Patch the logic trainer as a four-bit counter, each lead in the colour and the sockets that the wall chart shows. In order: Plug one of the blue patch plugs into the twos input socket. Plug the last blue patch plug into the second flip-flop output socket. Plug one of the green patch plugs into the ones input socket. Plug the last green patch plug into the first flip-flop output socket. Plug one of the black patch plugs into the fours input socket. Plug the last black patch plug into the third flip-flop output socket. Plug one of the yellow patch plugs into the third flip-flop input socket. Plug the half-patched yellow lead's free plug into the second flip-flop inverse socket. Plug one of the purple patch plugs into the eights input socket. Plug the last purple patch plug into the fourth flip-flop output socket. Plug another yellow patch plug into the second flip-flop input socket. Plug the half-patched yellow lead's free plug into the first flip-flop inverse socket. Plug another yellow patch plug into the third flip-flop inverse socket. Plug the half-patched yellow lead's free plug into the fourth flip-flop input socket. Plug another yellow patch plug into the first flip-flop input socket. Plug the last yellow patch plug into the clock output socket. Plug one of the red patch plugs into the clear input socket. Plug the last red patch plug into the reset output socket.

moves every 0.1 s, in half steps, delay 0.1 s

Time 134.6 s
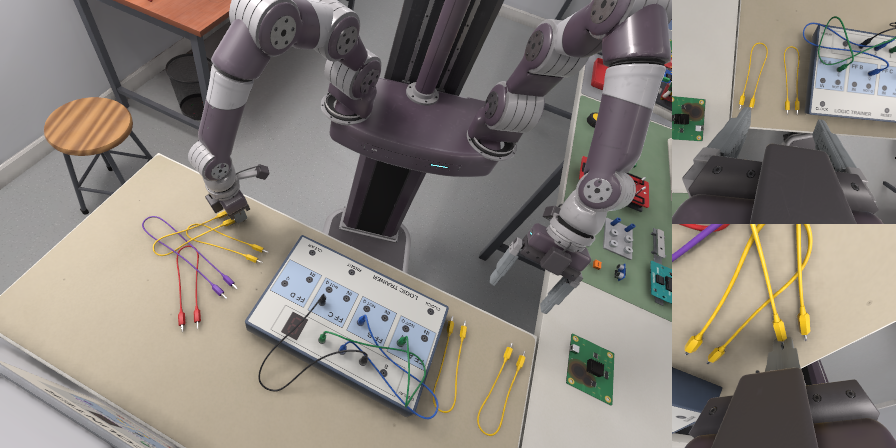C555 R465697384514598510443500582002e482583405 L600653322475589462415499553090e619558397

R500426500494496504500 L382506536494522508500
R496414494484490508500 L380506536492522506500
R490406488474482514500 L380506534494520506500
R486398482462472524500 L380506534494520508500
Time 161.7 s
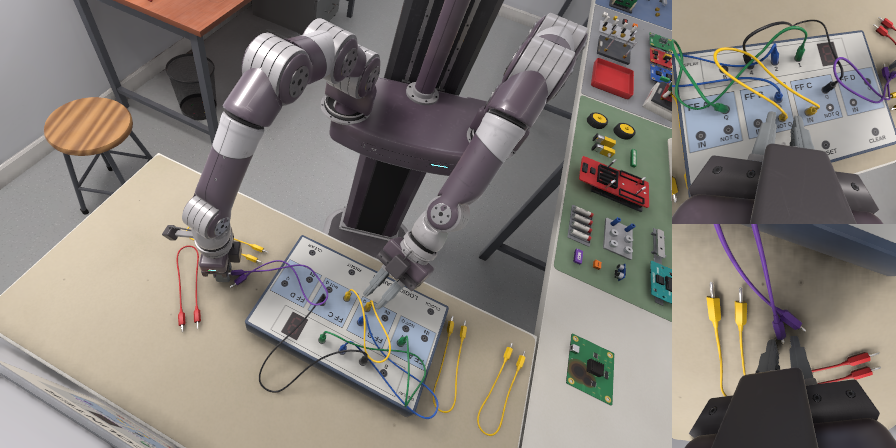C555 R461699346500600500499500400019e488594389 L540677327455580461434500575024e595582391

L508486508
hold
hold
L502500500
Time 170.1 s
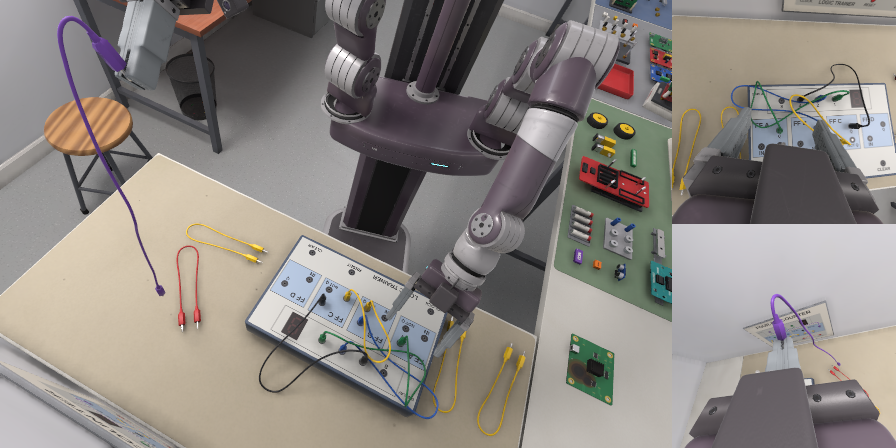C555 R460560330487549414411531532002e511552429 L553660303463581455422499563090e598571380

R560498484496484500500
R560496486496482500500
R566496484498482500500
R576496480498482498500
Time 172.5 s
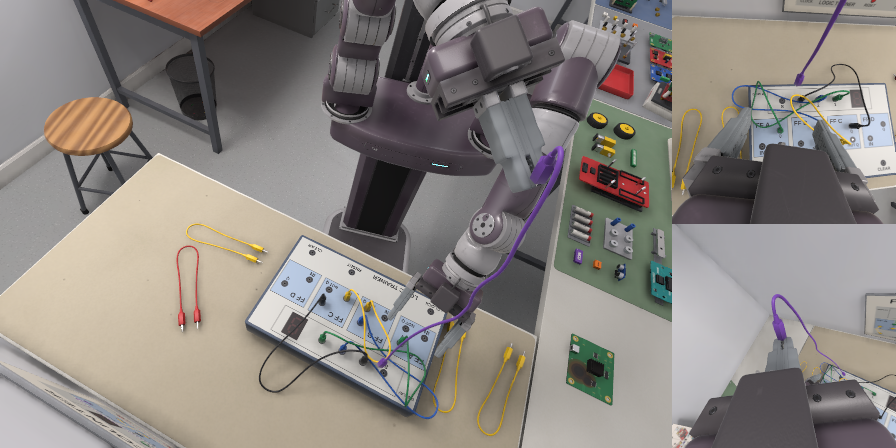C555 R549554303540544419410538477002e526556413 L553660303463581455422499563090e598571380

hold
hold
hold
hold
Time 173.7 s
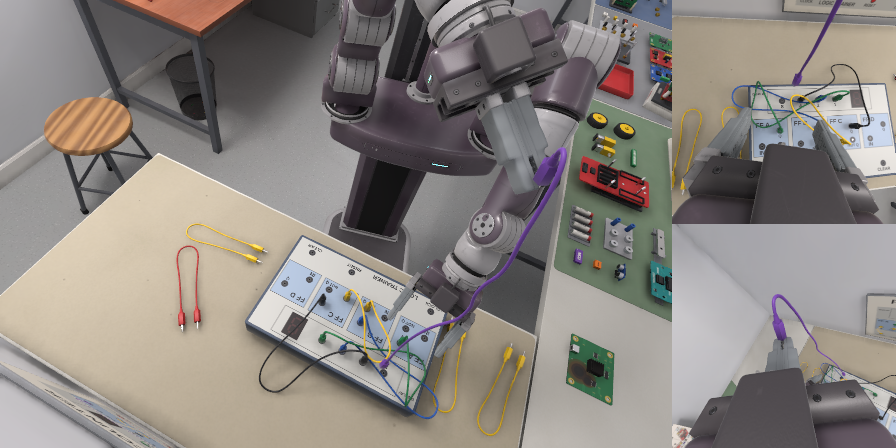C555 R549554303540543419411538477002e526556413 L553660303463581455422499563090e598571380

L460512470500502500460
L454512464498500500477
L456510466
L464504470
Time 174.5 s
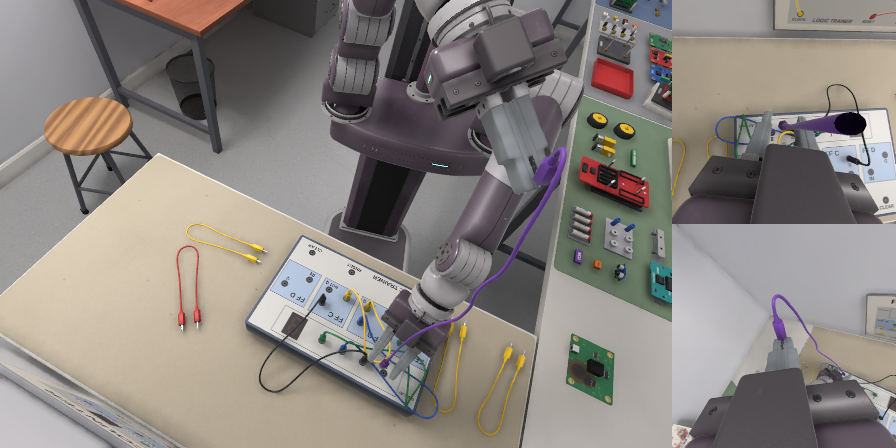C555 R549554303540543419411538477002e526556413 L538663290463581454423501563034e589582370

hold
hold
L502496502500500500466
hold
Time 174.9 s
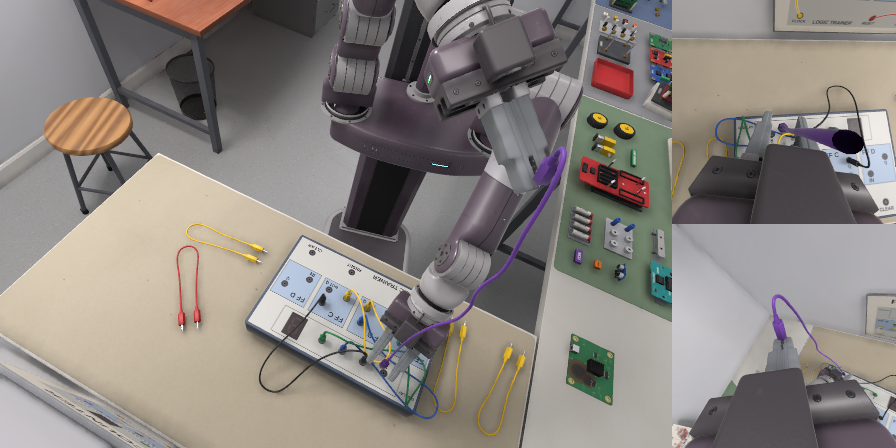C555 R549554303540543419411538477002e526556413 L538663290463581454423501563034e589583370

L500498502
hold
R500508502 L506502506498500502500
R498524498 L516510510496500504500
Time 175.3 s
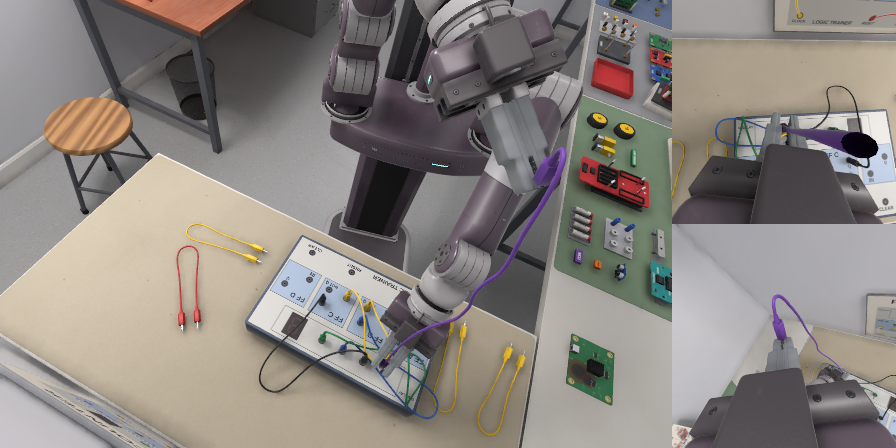C555 R549554303540543419411538476002e526556413 L538663290463580454423500563013e589583370

R494544492 L526520512496500504500
R492568486 L532528516496500504500
R490584482 L530534514496500504500
R490584484 L518534508
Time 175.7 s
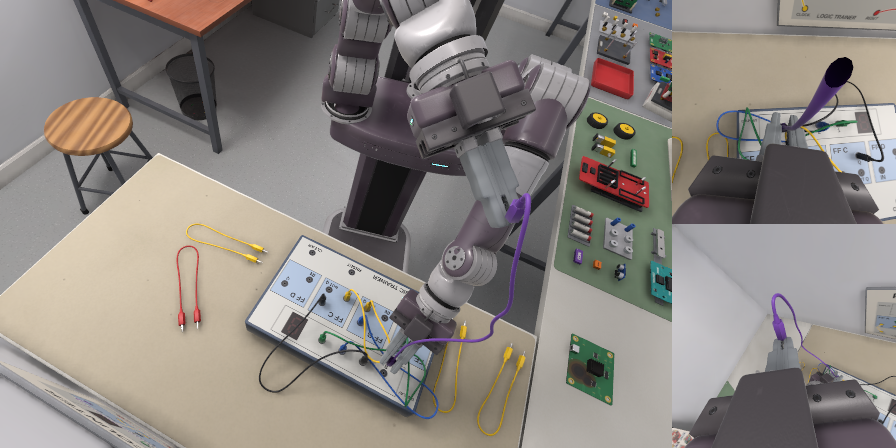C555 R548566300540543419411538476002e526556414 L543668292460578451423500563013e591582371

R490572486 L508532506
R492552492 L504530504
R496532496 L502522502
hold
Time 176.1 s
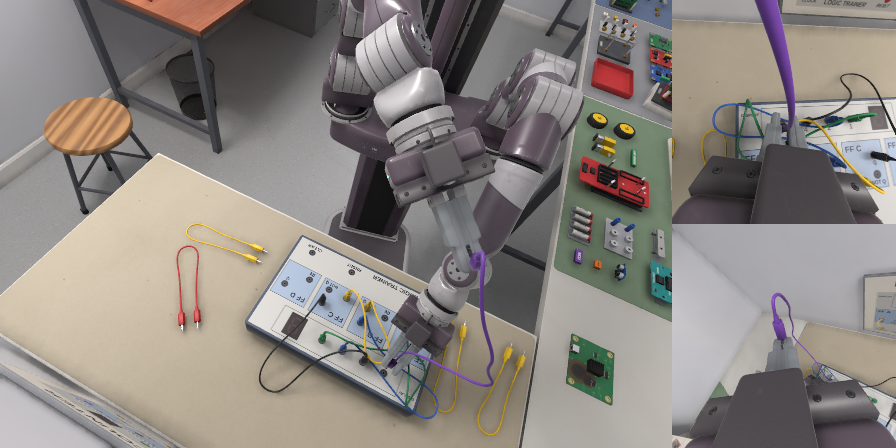C555 R546581296540543419411538476002e525558412 L545676293459577451423500564013e592587370

hold
hold
hold
hold
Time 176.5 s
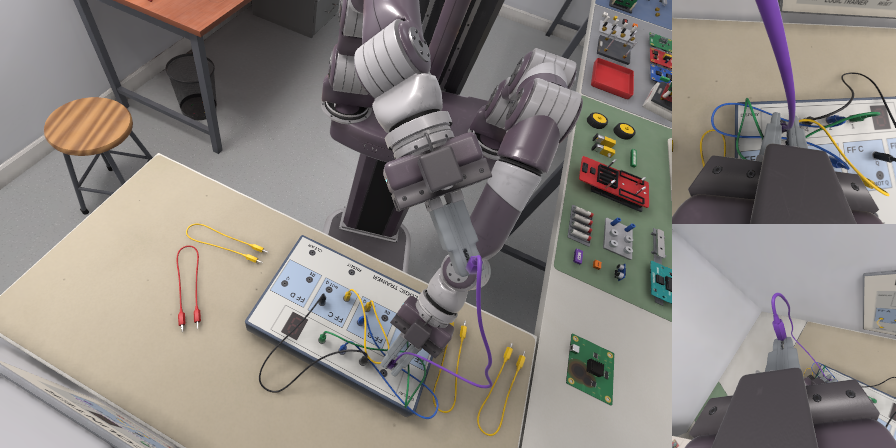C555 R546581296540543419411538476002e525558412 L545676293459577451423500564013e592588370

L500500504
hold
hold
L500496502
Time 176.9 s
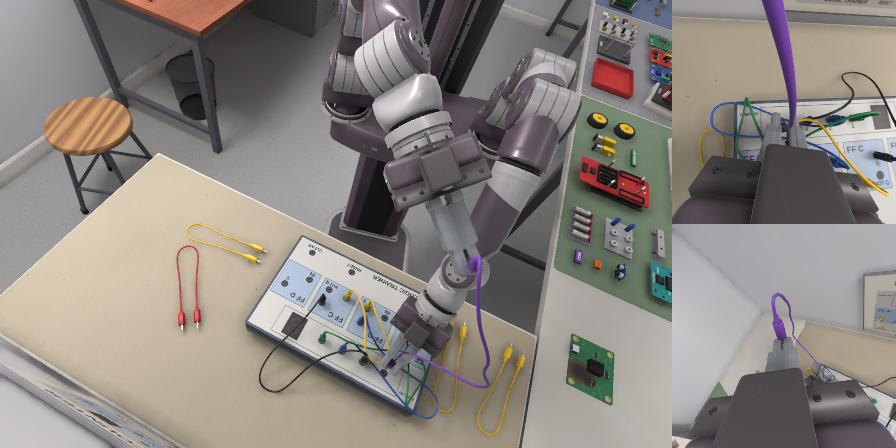C555 R546581296540543419411538476002e525558412 L545677293459577451423500564013e592588370

hold
hold
hold
L496504496
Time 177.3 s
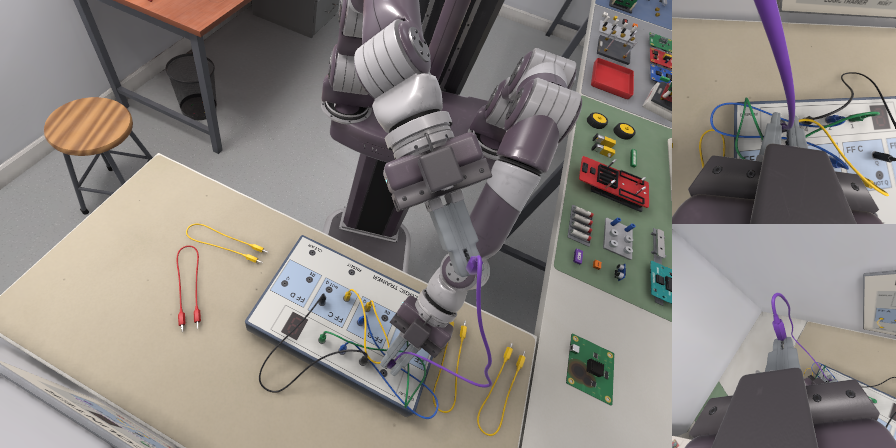C555 R546581296540543419411538476002e525558412 L545676293459577451423500564013e592588370

L494508492
R502498502 L494506492
L496504496
L498500498
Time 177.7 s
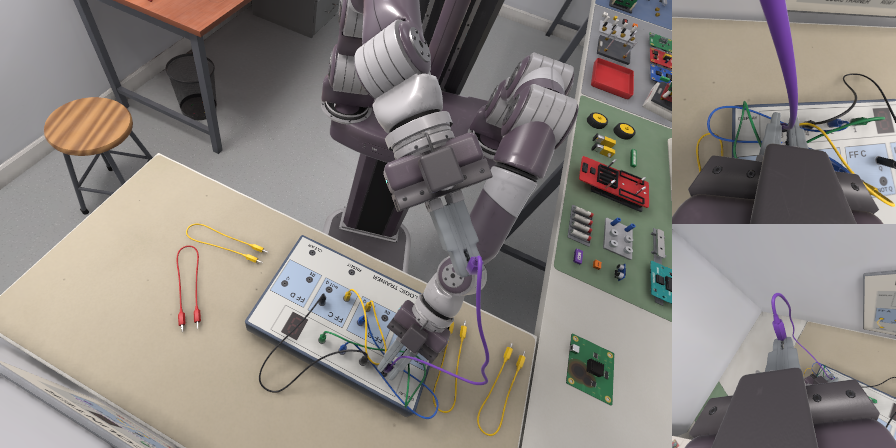C555 R546581296540543419411538476002e525558412 L544678291459577451423500564013e591590368

hold
hold
hold
L500502502
L502504504
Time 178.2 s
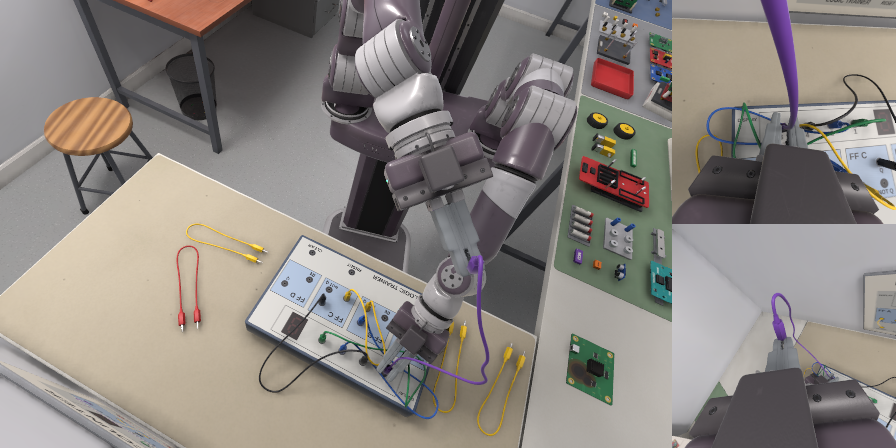C555 R546581296540543419411538476002e525558412 L543678291459577451423500564013e591590368

L502506504
L502508502
L500514502
L500516502
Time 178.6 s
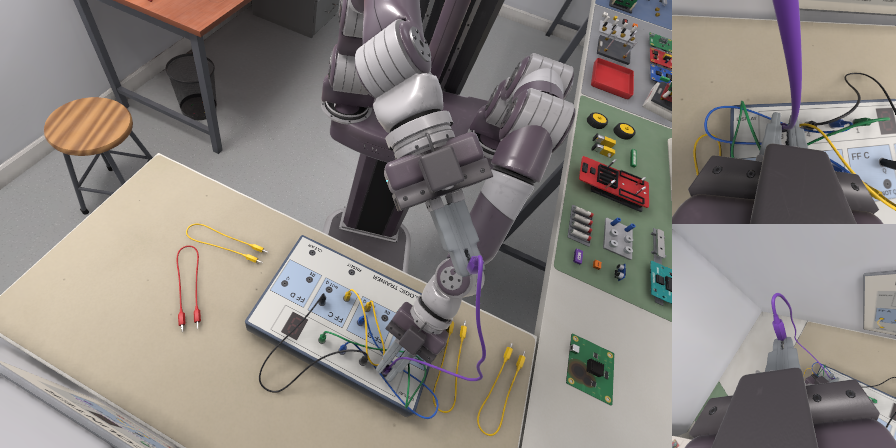C555 R546581296540543419411538476002e525558412 L544680291459577451423500564013e591592368

L500514502
L500510502500498500500
hold
hold
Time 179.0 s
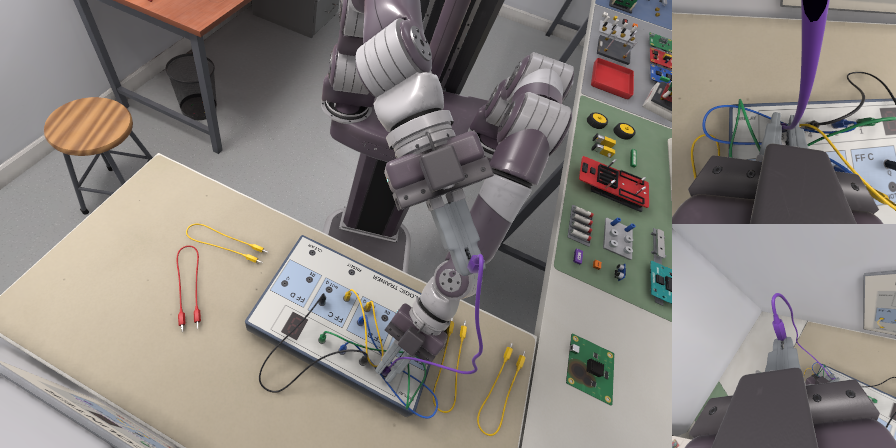C555 R546581296540543419411538476002e525558412 L544681291459577451423500563013e591593368

L500516502
L500526502
L500528502
L500528502
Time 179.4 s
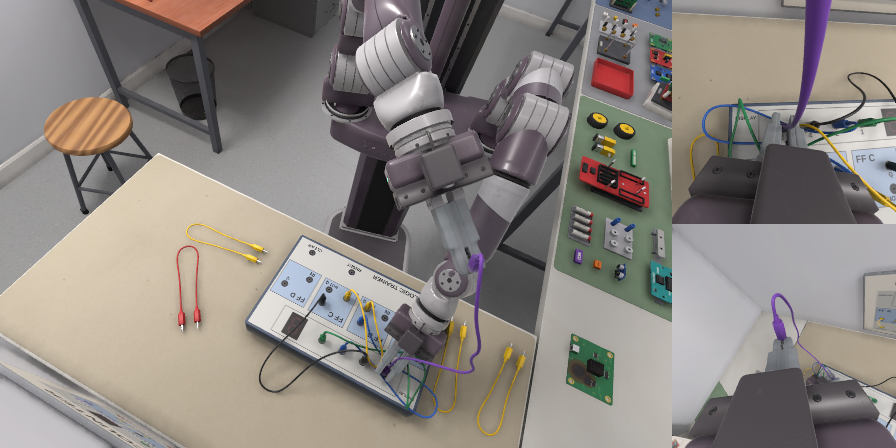C555 R546581297540543419411538476002e525558412 L544682291459576450422500563013e591595368

L500528502
hold
hold
hold
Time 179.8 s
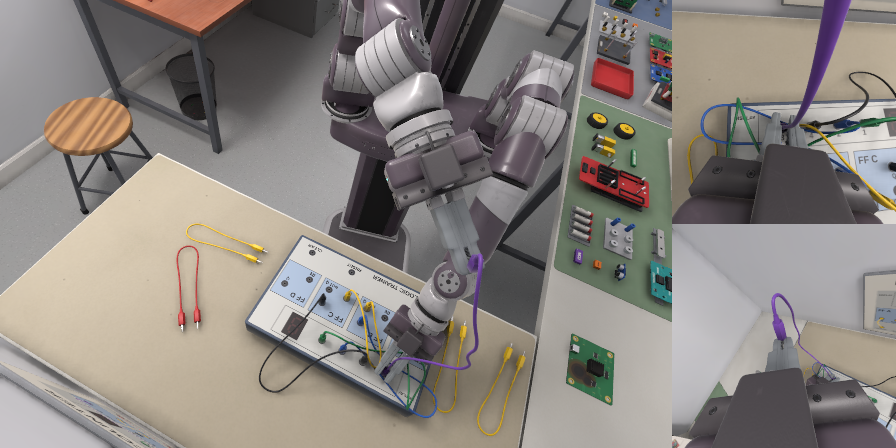C555 R546581297540543419411538476002e525558412 L543683291459576449422500563012e591596368

hold
L500510502
L500502504
L500500504
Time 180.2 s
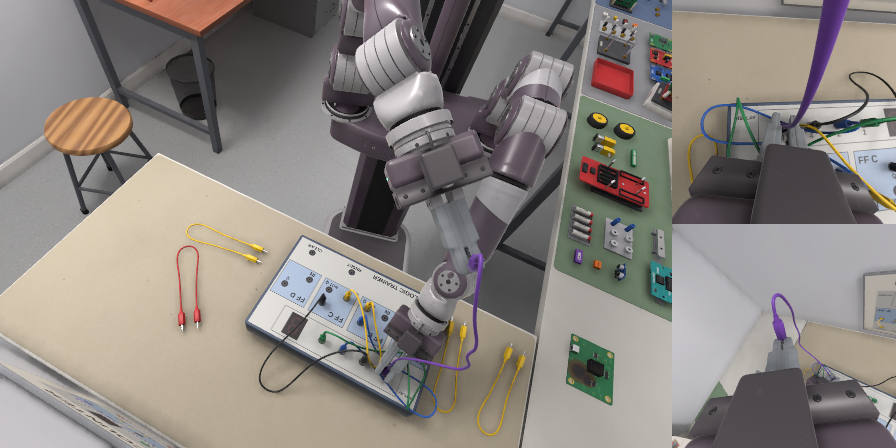C555 R546581297540543419411538476002e525558412 L543683291459576450422500563012e591595368

hold
hold
hold
hold
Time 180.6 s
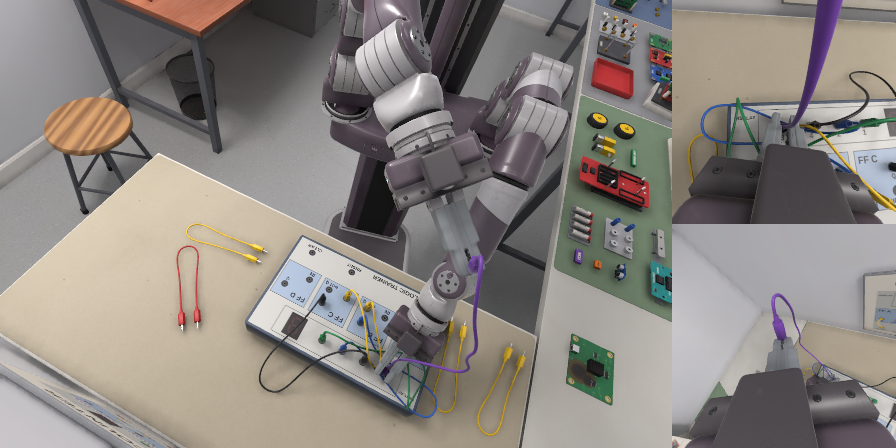C555 R546581296540543419411538476002e525558412 L543683291460577450422500563012e591595368

L502500504500502500512
hold
hold
hold
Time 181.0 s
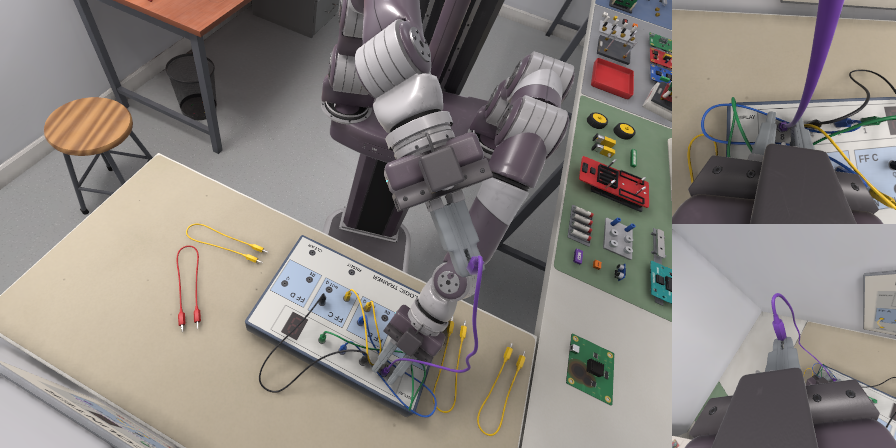C555 R546581296540543419411538476002e525558412 L544683291459577450423500563024e591595368

L500496504
L506486510
L512476516
L516470520
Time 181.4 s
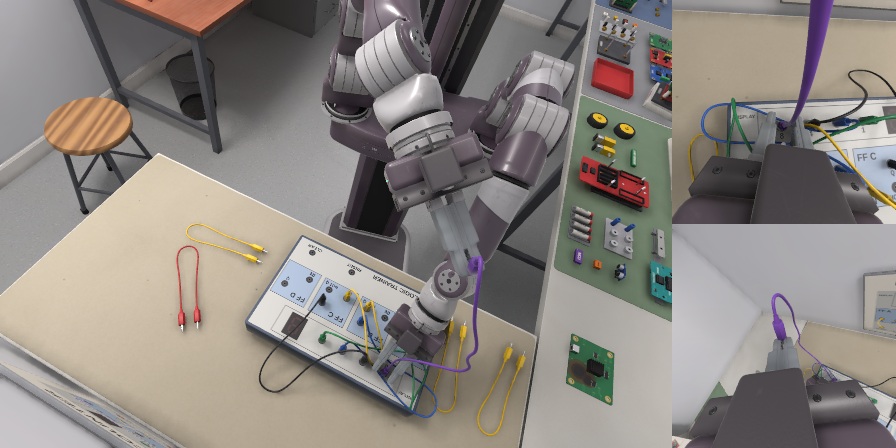C555 R546581296540543419411538476002e525558412 L544682292459577450423500563024e591594369

L516472520
L510482514
hold
hold
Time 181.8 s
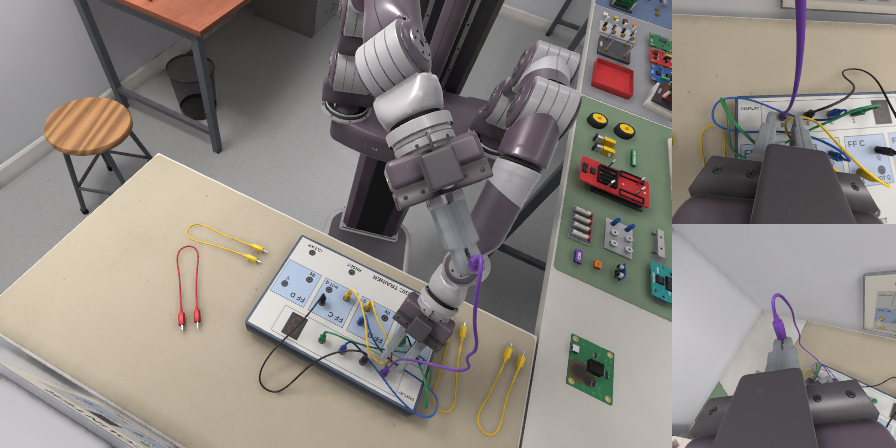C555 R546581296540543419411538476002e525558412 L547677295459577450423500564024e593589372

hold
hold
hold
L502498502500500500503
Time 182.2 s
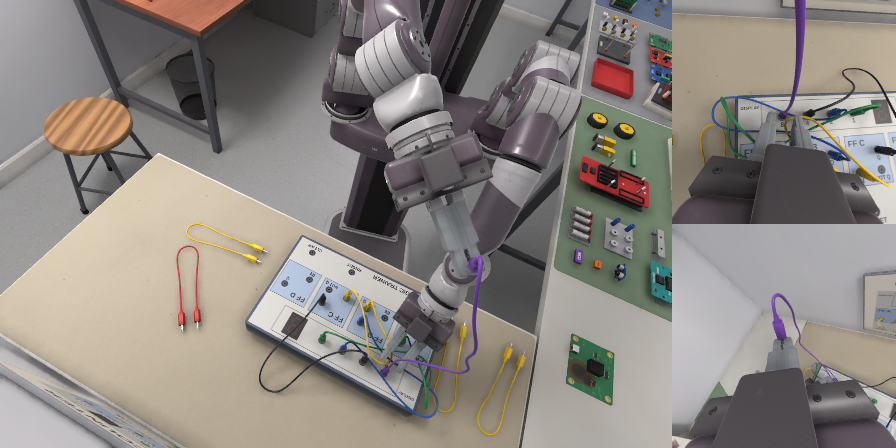C555 R546581296540543419411538476002e525558412 L547677295459577450423500563024e593589372

L500498502500500500503
R498500502 L502496502
R490514504500500502500 L508488510
R480532508500502506500 L514476520
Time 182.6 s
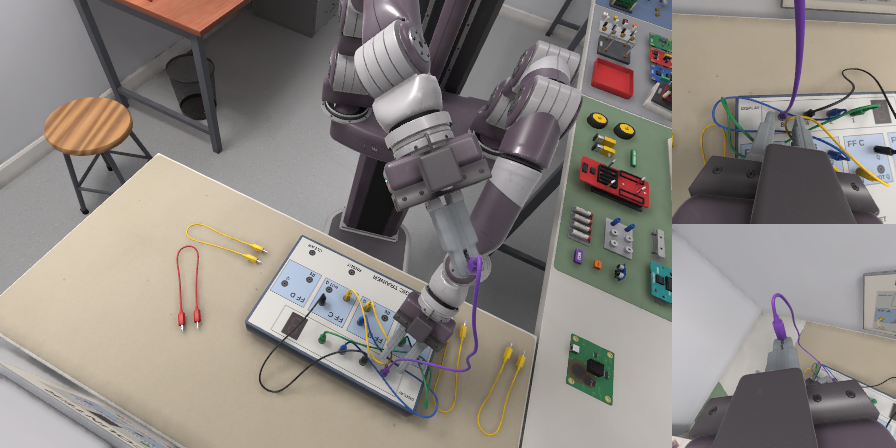C555 R546582296540543419411538476002e525558412 L547677295459577451423500563027e593588372

R468552512498502508500 L514462528502502500500
R456570514498504510500 L512454536504504498500
R444586514500504512500 L500442544508510494500
R438598516500504514500 L486432554512518490500
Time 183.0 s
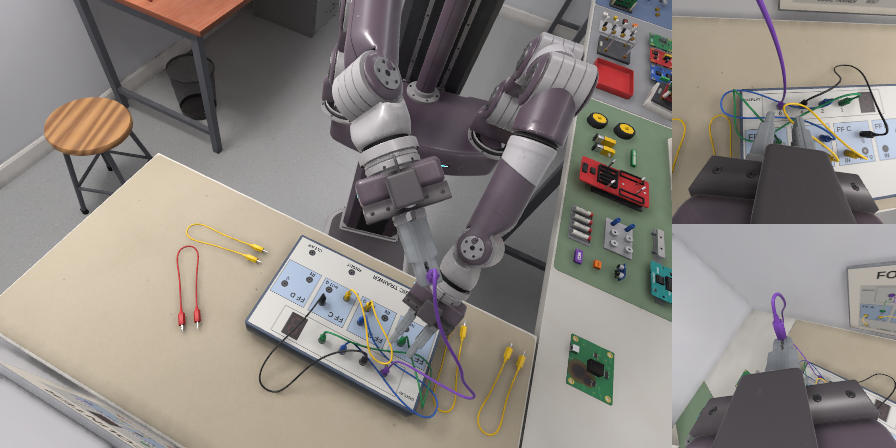C555 R539592298536544418408533477002e524559413 L549670300459578452424500564027e596581377

R440600522498506514500 L478426562516520488500
R442600530498506514500 L470422568516520490500
R448594542500504514500 L460424568512518492500
R456588552500504512500e490522514 L446430566510514494500
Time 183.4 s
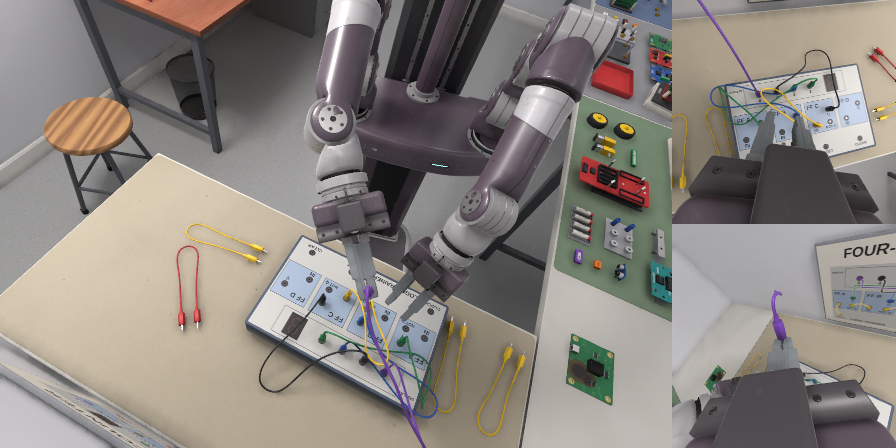C555 R525616302528547416405523481002e521564414 L544652315460585466434498575027e596567384

R462588564500504510500e492518522 L436434562508510494500
R468584572500502510500e494514524 L430438558508510496500
R474574572500502508500e494508520 L434444552506508498500
R480562564500502508500e492504514 L444452544504506498500
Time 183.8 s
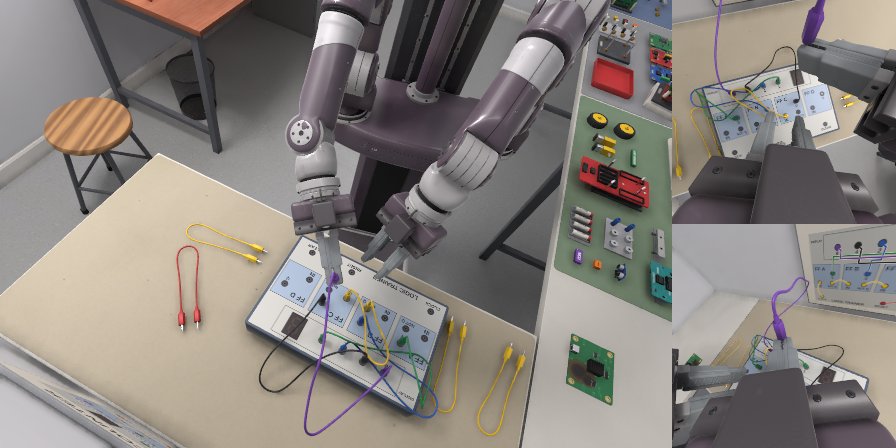C555 R516635316523548415403516483002e519568419 L531639327461588474440497580027e593563393

R486546548e492500504 L460466534504504500500e488498506
R492530532e492498498 L474476524504504500500e490502508
R498514516500500502500e496498498 L488488512e496502504
Le498500502
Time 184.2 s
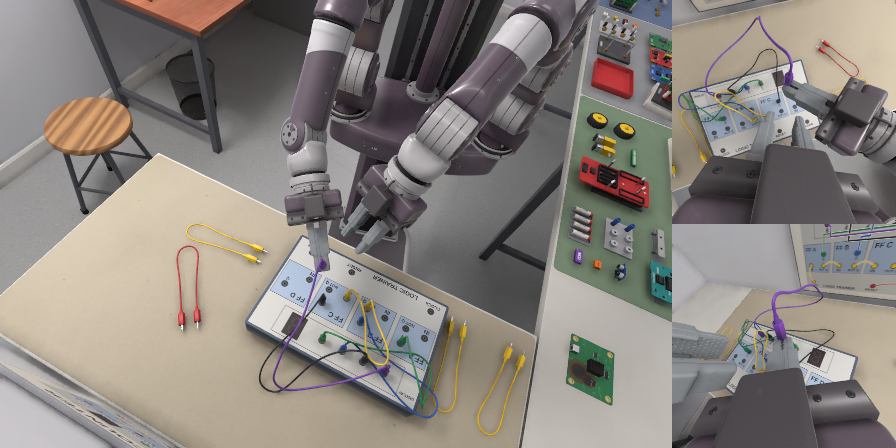C555 R513644325520548415402513484002e517568421 L523632334461589477442495581027e590562396

hold
hold
hold
hold
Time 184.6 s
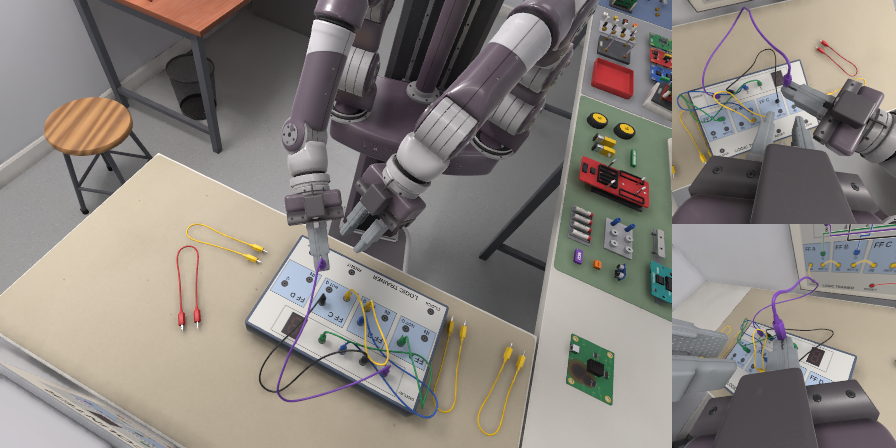C555 R513645325520548415402512484002e517568421 L522632334461589477442495581027e590562396

hold
L492502492
L480508482502500502500
L468514472506500502500
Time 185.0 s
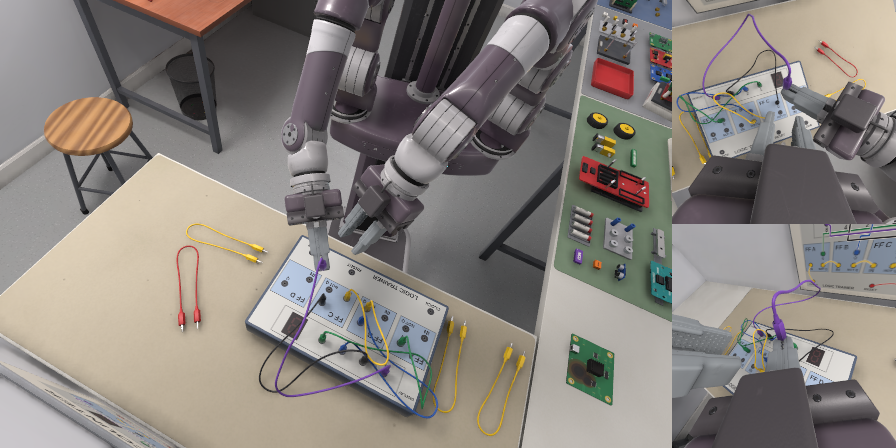C555 R513644325520548415402512484002e517568421 L521633333461589478442495581027e590562395

L462514468506502502500
L462512470
R502498502 L468508478502500502500
L470506482
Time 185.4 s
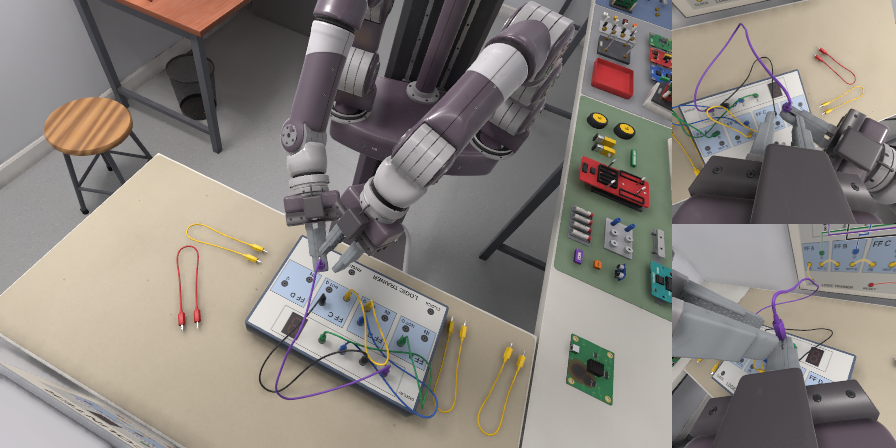C555 R512645325520549415402513484002e517568420 L513636326460590482443491582027e583570387

L474508484
L486502490
hold
L502496502498500502500
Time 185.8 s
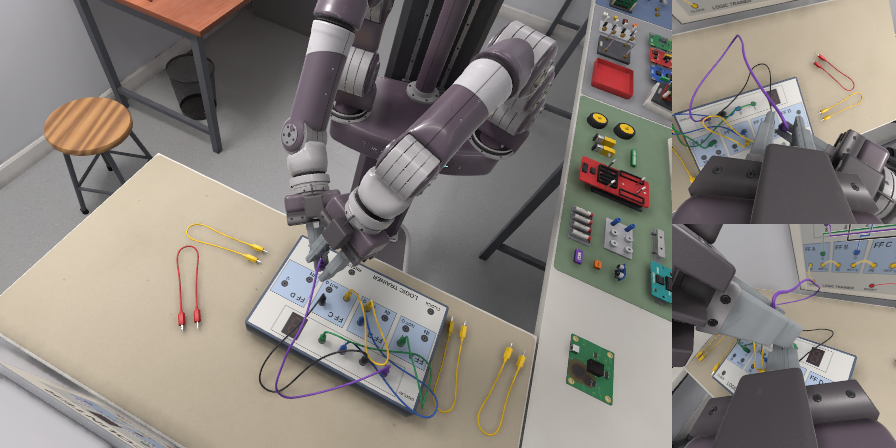C555 R513645325520548415402512484002e517568421 L509637323460590482443491581027e579576383

hold
hold
hold
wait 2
L504498500
